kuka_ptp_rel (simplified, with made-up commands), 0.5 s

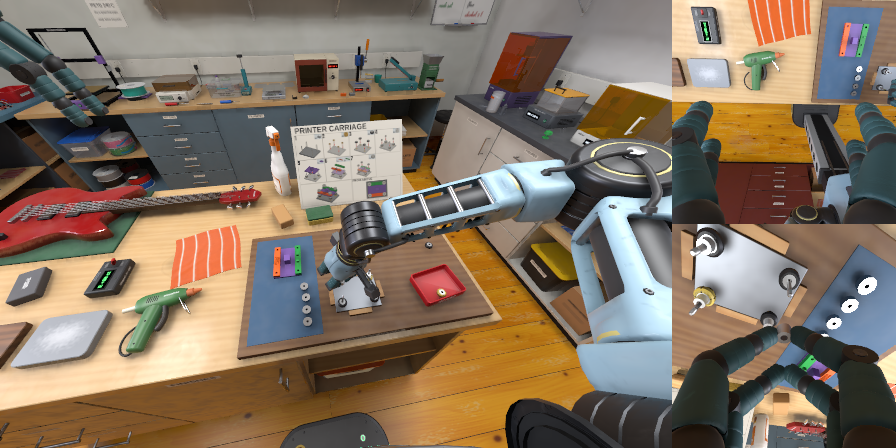R joints 105 38 -111 125 -103 65 155, 418 -69 987, 27 13 -95, -42 91 0, 7, tips 19 -11 130, 19 12 130, -19 6 128, -19 -6 129. L joints 153 29 -139 59 -42 111 -75, 475 304 1351, 0 0 -100, 0 -100 0, 112, tips 19 66 131, 19 -66 131, -19 -66 131, -19 66 131. Torso joints 746. Base. Head -10 45. Camera 133 -14 1448, 69 -12 -71, -17 -98 0

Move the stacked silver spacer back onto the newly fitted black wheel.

R: PTP_REL {A1 -1.15, A2 -0.14, A3 -0.74, A4 0.60, A5 -2.08, A6 -0.39, A7 1.35}
R: GRIP(0.0)
L: PTP_REL {A1 0.07, A2 0.05, A3 0.00, A4 0.11, A5 0.00, A6 -0.02, A7 0.05}
